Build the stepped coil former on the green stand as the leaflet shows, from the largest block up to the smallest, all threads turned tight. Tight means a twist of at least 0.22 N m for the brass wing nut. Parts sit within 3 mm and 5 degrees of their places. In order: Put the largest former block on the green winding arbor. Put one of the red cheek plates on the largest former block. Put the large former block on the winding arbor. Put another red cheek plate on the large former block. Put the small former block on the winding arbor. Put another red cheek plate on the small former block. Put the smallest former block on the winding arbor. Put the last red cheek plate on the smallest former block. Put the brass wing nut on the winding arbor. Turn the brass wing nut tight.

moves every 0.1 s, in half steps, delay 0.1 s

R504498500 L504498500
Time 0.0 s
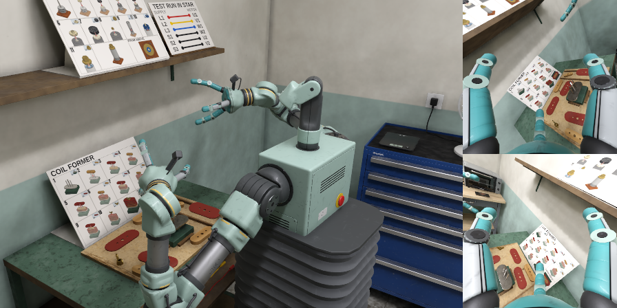C523 R474598578405507469469508595142t500418647i571541647m429541647e556623655 L450622503481507598598508518142t500582647i571459647m429459647e464687437

Le495502508
Le486502519
Le477502528
R506496505 L500498504t500496500i496502500m504502500e475502534
R518494528 L480504518498498500500t500488500i489506500m511506500e479502528
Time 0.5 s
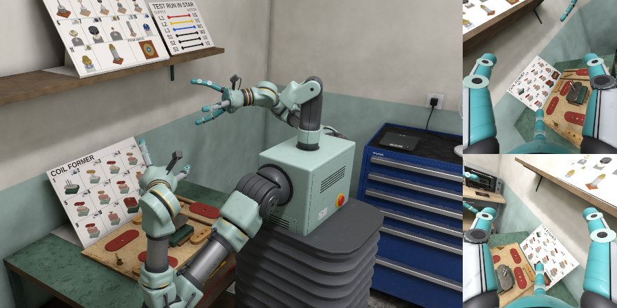C523 R475598578405507469469508595142t500418647i571541647m429541647e556623655 L450622503481507598598507518142t500582647i571459647m429459647e461687441

R535494555498500496500 L458512538492498495500t500488500i490506500m510506500e484498519
R562504590495504486500 L432518566483492482500t500490500i491506500m509506500
R583516610492508475500 L418522591473486469500t500494500i491506500m509506500
R595534611489512463500 L424524604466480457500t500495500i490505500m510505500
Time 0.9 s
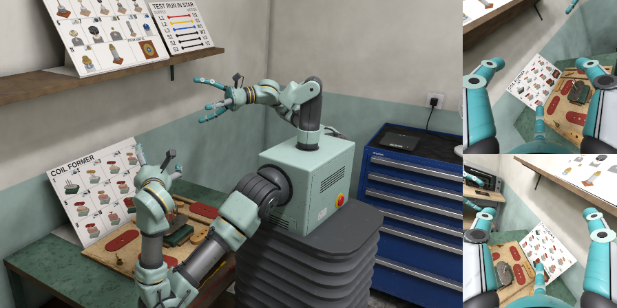C523 R479598587405511470471510595142t500418647i571541647m429541647e570624659 L443624509480512597598504520119t500568647i558467647m442467647e458684442

R593546601488514455500 L442524607462474448500t500495500i490505500m510505500e440380473
R587552588486518451500 L461524599464470449500t500494500i490505500m510505500e440368479
R573552577486520451500 L476524584468466451500t500492500i490506500m510506500e443370491
R564550570488522453500 L487524573472466455500t500492500i496502500m504502500e445384509
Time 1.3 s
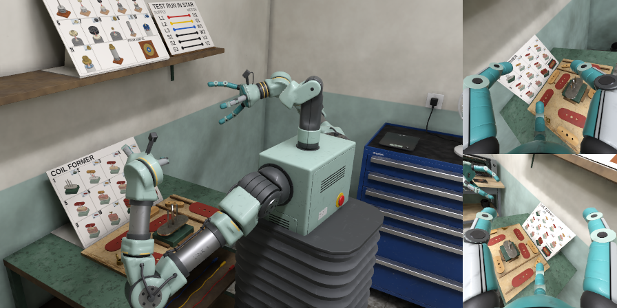C523 R493606603408530476482522596142t500418647i571541647m429541647e591623661 L434629526475537590593484532096t500561647i546473647m454473647e449666438

R558552565488524453500 L494524566474466457500t500491500i496503500m504503500e445396529
R558556567488530451500 L500528562476462458500t500492500e443412557
R558562571490534449500 L504530563476458458500t500502500
R562570576491540445500 L508536565476452456500t500492499i484509497m516509497
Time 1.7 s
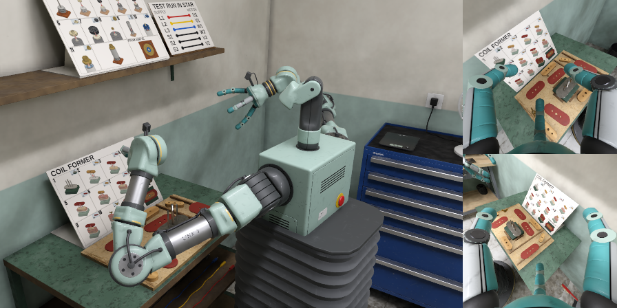C523 R502615614416552485502531595142t500418647i571541647m429541647e599621660 L432634536471555578580469552081t500550647i541476647m459476647e440651445

R567584584493550441500 L512540569474444454500t500496500i499500500m501500500
R572596589496558437500 L510546571474434450500t500487499i489506498m511506498
R576606593498564438500 L506546573474426450500t500499500i507496501m493496501e454428632
R576610593501566442500 L498546572478420452500t500502500e467420622
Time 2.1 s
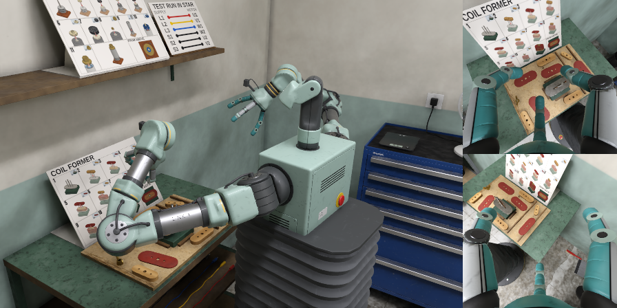C523 R512629628434575502536528589142t500418647i571541647m429541647e604618659 L433642547467573560551460577063t500542646i533481646m467481646e431642464

R574614591507566448500e506496497 L490544571480416456500e478418610
R574618589512562455500 L484544571484412458500e487424605
R572622589513556463500 L480544570487410463500e493434602
R571620585515548471500 L478546570489408465500e499444602
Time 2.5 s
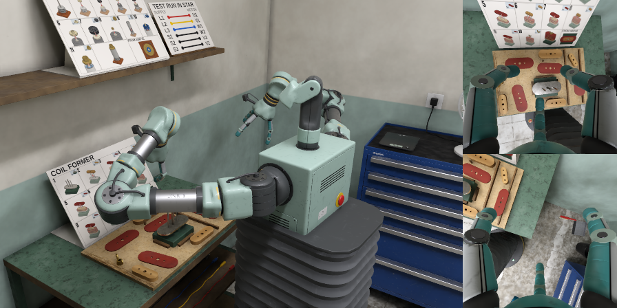C523 R523646641459589521566514574142t500418647i571541647m429541647e606618659 L431648556466586538509462592076t500546647i540477647m460477647e428632477

R565612580512536479500 L476546570493406469500e505450603
R556598567509524487500 L476548570495404471500e509458601
R545578554507514493500 L476552570498402476500e513468602
R533556537 L476556568502400476500e515482600
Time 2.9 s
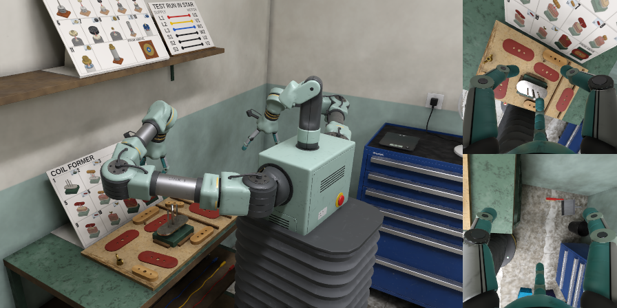C523 R533664655477591533582500557142t500418647i571541647m429541647e612624658 L428656567469593517457470585077t500546647i540477647m460477647e428623493

R520532520 L476558566504398478500e517496598
L474562566506398480500e518518594
L472568566508398481500e520536596
L474576564508398481500e522544592
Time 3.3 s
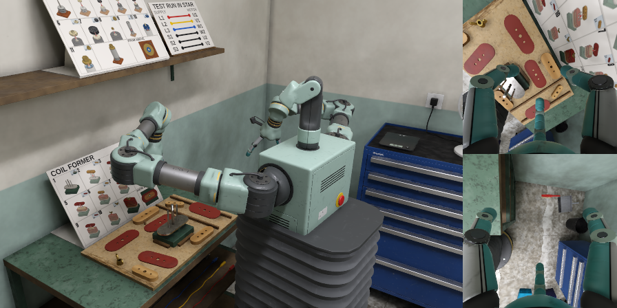C523 R538672660479591536584498555142t500418647i571541647m429541647e617627657 L423667579477597501412479544077t500546647i540477647m460477647e431623511

L474586564510398481500
L476596562510398481500
L474612562512402481500
L477626554512412481500e532590571
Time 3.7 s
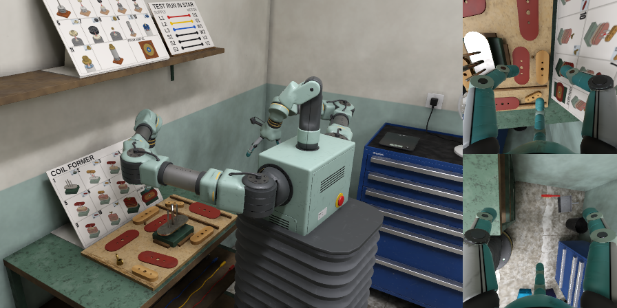C523 R538672660479591536584498555142t500418647i571541647m429541647e617628657 L419680589489599496401489490077t500546647i540477647m460477647e435632524

L482632543511432485500e529588553
L488622527509454489500
L493600513507476493500
L497572506
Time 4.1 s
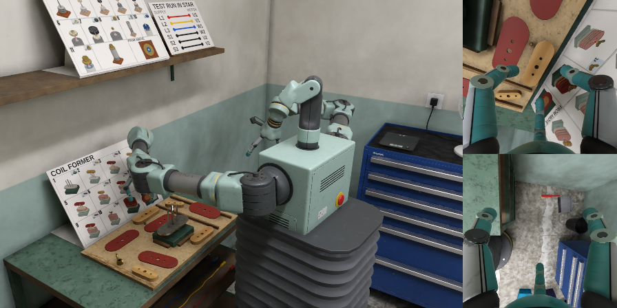C523 R538672660479591536583498555142t500418647i571541647m429541647e617627657 L417700597499600498411498455077t500546647i540477647m460477647e439645530

L500540500
hold
hold
hold
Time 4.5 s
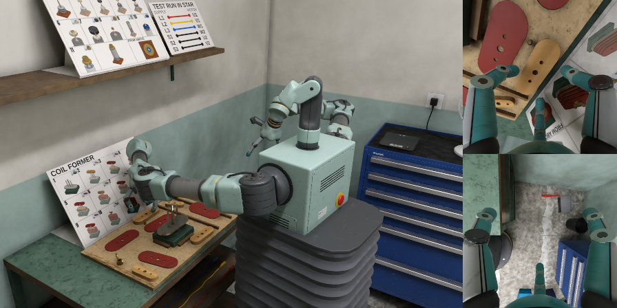C523 R538672660479591536583498555142t500418647i571541647m429541647e617627657 L416707597500600499412500453077t500546647i540477647m460477647e440648530

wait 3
R500496496
R501494494 L503494494
hold
hold
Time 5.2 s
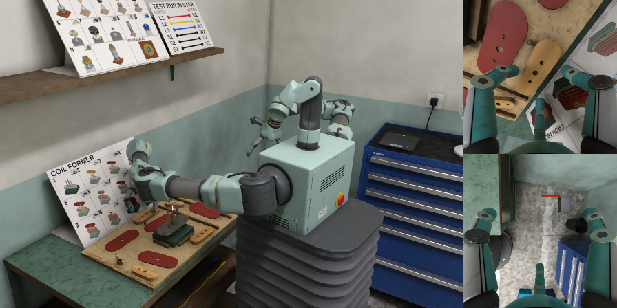C523 R538671660479591536583498555142t500418647i571541647m429541647e617627657 L417707597500600500412500453077t500546647i540477647m460477647e440648530

hold
hold
L498512496502500500500
L496524496
L498534496
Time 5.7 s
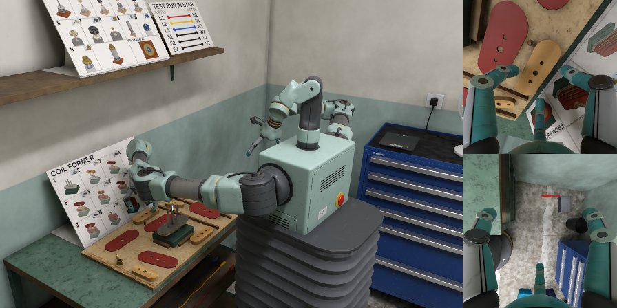C523 R538671660479591536583498555142t500418647i571541647m429541647e617627657 L416709597500600500412500453077t500546647i540477647m460477647e440649530

L498534496
L500528498
L500520498
R500496496 L502512496
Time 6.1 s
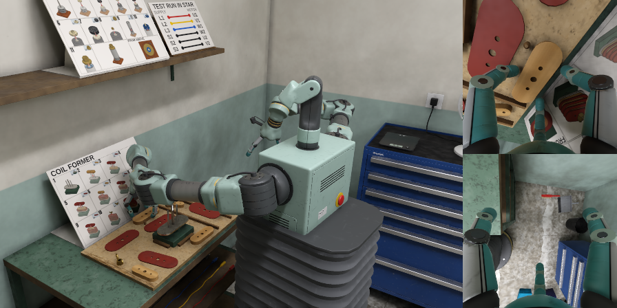C523 R538671660479591536583498555142t500418647i571541647m429541647e617627657 L416713597500600500412500453077t500546647i540477647m460477647e440652530

L502504496
hold
Lt500496500i496502500m504502500
Lt500495500
Lt500495500i496503500m504503500
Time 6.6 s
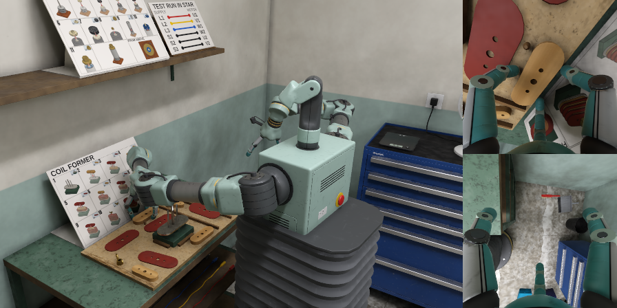C523 R538671660479591536583498555142t500418647i571541647m429541647e617627657 L416715597500600500412500453075t500545647i539477647m461477647e440653530

Lt500495500i496503500m505503500
Lt500499500i499501500m501501500
Lt500496499i494503499m505503499
Lt500493499i490505498m508505498
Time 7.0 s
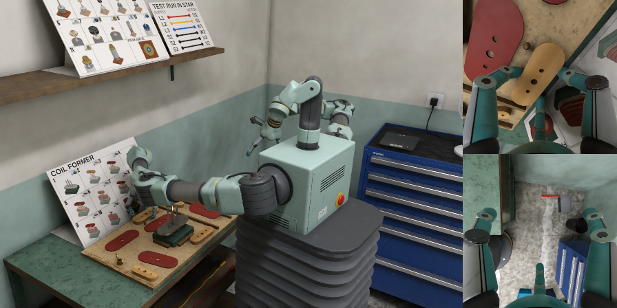C523 R538671660479591536583498555142t500418647i571541647m429541647e617627657 L416715597500600500412500453065t500540647i536480647m465480647e440653530

Lm508504498
Lt500493498i489507497m508503498
Lt500495499i490507498m507500499
Lt500497499i492506498m505498499
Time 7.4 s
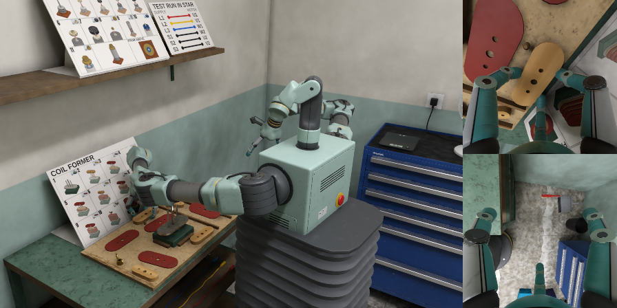C523 R538671660479591536583498555142t500418647i571541647m429541647e617627657 L416715597500600500412500453058t500535646i535480647m469485646e440653530

Lt500499500i493505498m504497500
Li494505499m502496500
Lt500500501i494504499
hold
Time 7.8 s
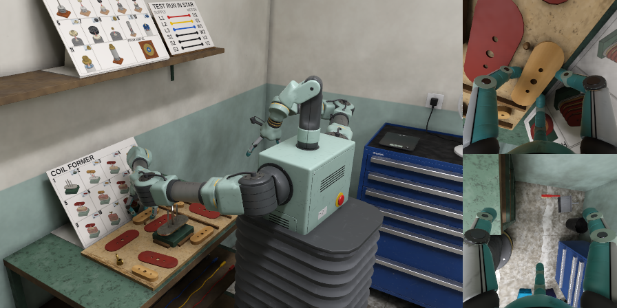C523 R538671660479591536583498555142t500418647i571541647m429541647e617627657 L416715597500600500412500453059t500536646i536480647m469483646e440653530

Lt500499500
Lt500500499i495504499m501497500
L500492496i495503499m500498500
L500470496t500501500i496503499
L503440494t500498500i490506498m503499500
L511404487t500495499i487507497m507501499
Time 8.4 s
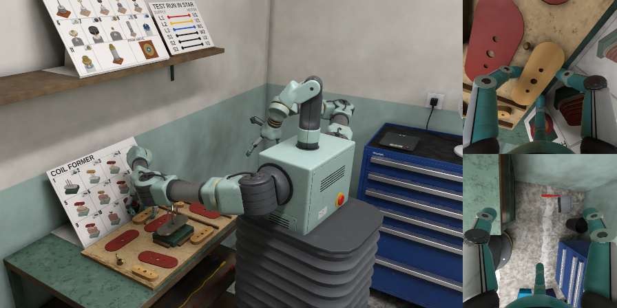C523 R538671660479591536583498555142t500418647i571541647m429541647e617627657 L416714597500600500412500453060t500537646i536480647m468483646e440652530

L522380476m508501499
L538370459i490506498m507500499
L553376443t500497499i491505498m505499499
L569392426t500498500i492505498m504498500
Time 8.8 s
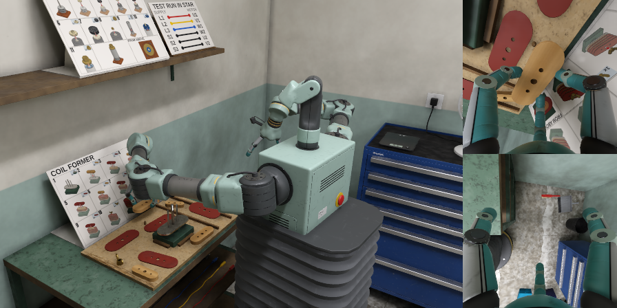C523 R538671660479591536583498555142t500418647i571541647m429541647e617627657 L419698595500600501412500453059t500536646i535480647m469483646e437643525

L580410413498500498500t500499500i493504498m502497500
L591430402
L598446396t500499500i493504499m502498500
L595464398e482502426
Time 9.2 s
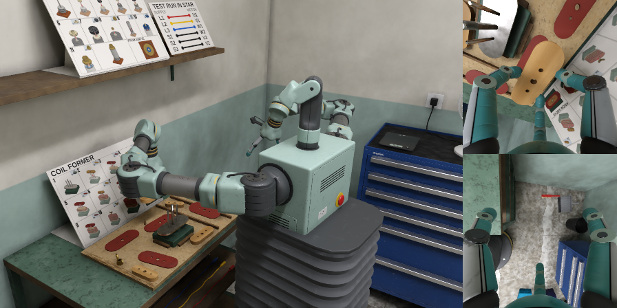C523 R538671660479591536583498555142t500418647i571541647m429541647e617627657 L432682581500600501412500453060t500536646i536480647m469482646e430636510

L587478407498500498500e487510439
L571494424e492520453
L553504444i494504499
L533506465t501500500m502498500
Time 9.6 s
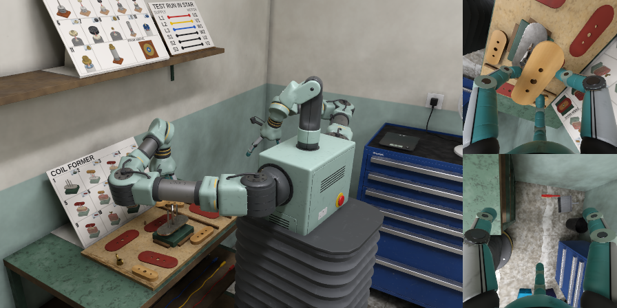C523 R538671660479591536583498555142t500418647i571541647m429541647e617627657 L443679569500600500412500453060t500536646i536480647m469482646e429637502

Li494503499m501498500
Li495503499
hold
Li494503499
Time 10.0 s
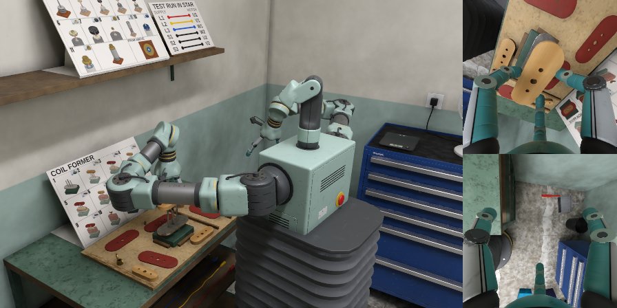C523 R538671660479591536583498555142t500418647i571541647m429541647e617627657 L448680565501600500412500453060t500536646i536480647m468482647e429638499

Lm502499500
Li493504499
L498500496
L498504496502502498500
L498508496
L500510498i494503499
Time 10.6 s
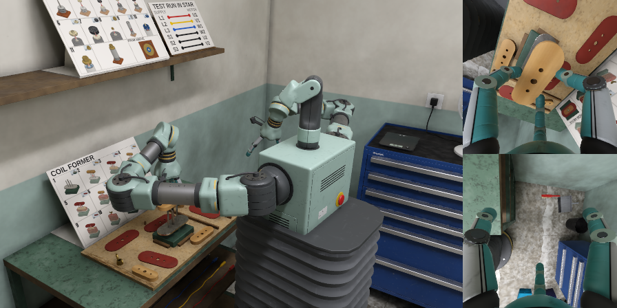C523 R538671660479591536583498555142t500418647i571541647m429541647e617627657 L447681565501600500411501453060t500536646i536480647m468482647e429639499

L500510498502500500500i495503499
L500510498
L500512498m501498500
L502512498
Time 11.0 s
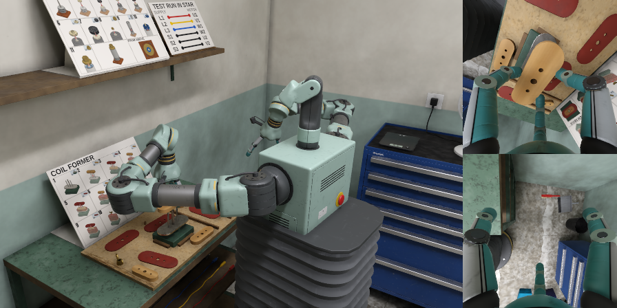C523 R538671660479591536583498555142t500418647i571541647m429541647e617627657 L447682565501600501411501454060t500536646i536480647m468482647e429640498

L502512496
L502512496
L500512496i494503499m502498500
L500510498
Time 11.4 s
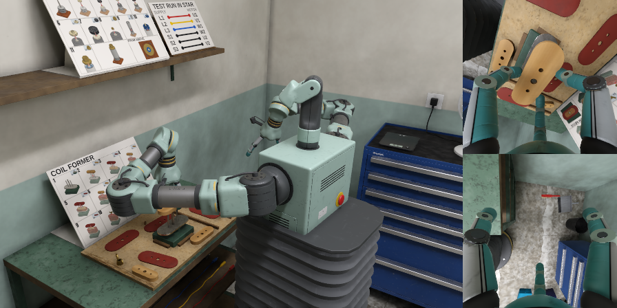C523 R538671660479591536583498555142t500418647i571541647m429541647e617627657 L447685565501600501411501454061t500536646i536480647m468482647e429642498

L500508498
Lm503499499
hold
hold
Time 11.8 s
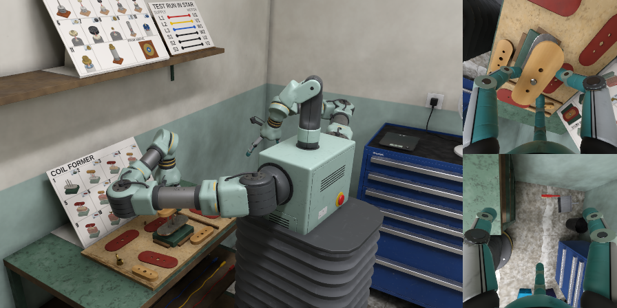C523 R538671660479591536583498555142t500418647i571541647m429541647e617627657 L447686565501600501411501453060t500536646i536479647m468482646e429643498

Li494504499
Lt500499499i493504498m504499499
L500500496t500498499i492505498
L500516496m505499500
L500536496t500496500i488507497m507500499
L500554498i487507497m508500499
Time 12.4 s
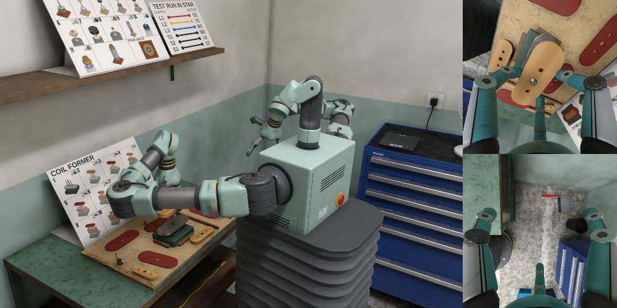C523 R538671660479591536583498555142t500418647i571541647m429541647e617627657 L447688565501600501411502454060t500536646i535480647m469482646e429645498

L500562498t500496499i489506497
L500564498t500498499i491505498m506499499
L502560496t500499499i492504498m503499499
L500546496t501500500i494504499m502498500
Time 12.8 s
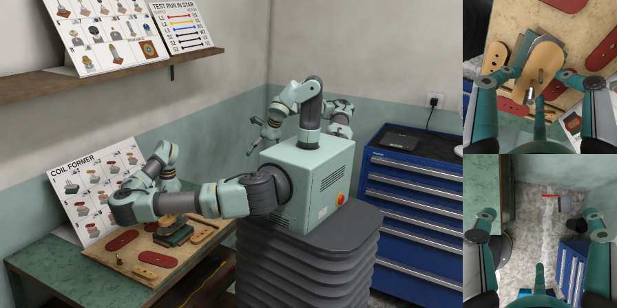C523 R538671660479591536583498555142t500418647i571541647m429541647e617627657 L447698565501600501411501453059t500536646i536480647m469482646e430651497

L500528496i495503499m501499500
L500514498i498501500m501500500
Lt500501500i501500500m500499500
Lt500502500i502499500m499499500
